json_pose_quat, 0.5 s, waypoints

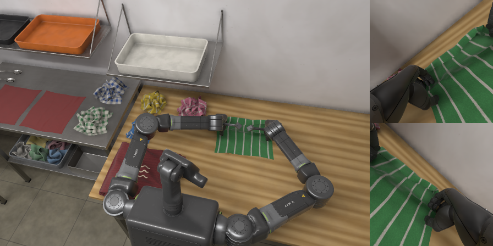R 655 -274 15, 3 0 -100, 100 7 3, 25, tips 15 29 124, 21 68 125, 4 70 125, -12 66 122, -28 68 110. L 647 -54 15, 3 0 -100, -100 -4 -3, 33, tips 15 -23 124, 21 -70 125, 4 -73 125, -12 -69 122, -28 -71 110. Base. Camera -302 -254 1293, 58 24 -78, 27 -96 -10
{"right": {"position": [0.655, -0.274, 0.015], "rotation": [0.010, 0.681, 0.732, 0.012], "gripper": 0.025, "thumb": [0.015, 0.029, 0.124], "index": [0.021, 0.068, 0.125], "middle": [0.004, 0.070, 0.125], "ring": [-0.012, 0.066, 0.122], "little": [-0.028, 0.068, 0.110]}, "left": {"position": [0.647, -0.054, 0.015], "rotation": [0.009, -0.721, 0.693, -0.010], "gripper": 0.033, "thumb": [0.015, -0.023, 0.124], "index": [0.021, -0.070, 0.125], "middle": [0.004, -0.073, 0.125], "ring": [-0.012, -0.069, 0.122], "little": [-0.028, -0.071, 0.110]}, "base": [0.000, 0.000, 0.000]}

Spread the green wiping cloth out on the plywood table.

{"right": {"position": [0.655, -0.274, 0.013], "gripper": 0.030, "thumb": [0.015, 0.023, 0.124], "middle": [0.004, 0.068, 0.125], "ring": [-0.013, 0.069, 0.122], "little": [-0.028, 0.071, 0.110]}, "left": {"position": [0.647, -0.054, 0.012], "rotation": [0.010, -0.721, 0.693, -0.010], "gripper": 0.008, "thumb": [0.016, -0.038, 0.122], "index": [0.021, -0.061, 0.124], "middle": [0.004, -0.066, 0.124], "ring": [-0.012, -0.064, 0.122], "little": [-0.027, -0.065, 0.110]}}
